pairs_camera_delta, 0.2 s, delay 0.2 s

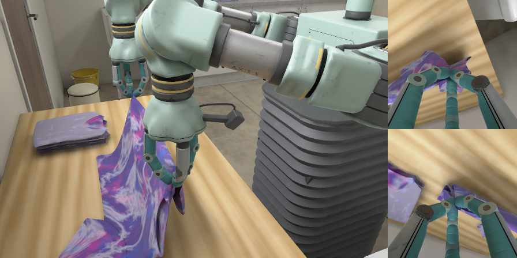R -172 -103 839, 0 88 48, 36 45 -82, 0, tips 0 -3 147, 10 7 147, -7 4 147. L -29 80 508, 0 88 48, 36 45 -82, 3, tips 0 3 148, 10 -7 147, -10 -7 147. Base. Camera 509, 0 -87 -49

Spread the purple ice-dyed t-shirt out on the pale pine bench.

R: position x=-11 y=+4 z=-3 rotation rx=+0.5 ry=+0.2 rz=+0.6 grip=+26 thumb thumb_x=+0 thumb_y=+24 thumb_z=-16 index index_x=-28 index_y=-17 index_z=-22 middle middle_x=+26 middle_y=-15 middle_z=-22 | L: position x=-11 y=+4 z=-3 rotation rx=+0.5 ry=-0.4 rz=-0.3 grip=+20 thumb thumb_x=+0 thumb_y=-24 thumb_z=-16 index index_x=-27 index_y=+17 index_z=-21 middle middle_x=+26 middle_y=+16 middle_z=-21
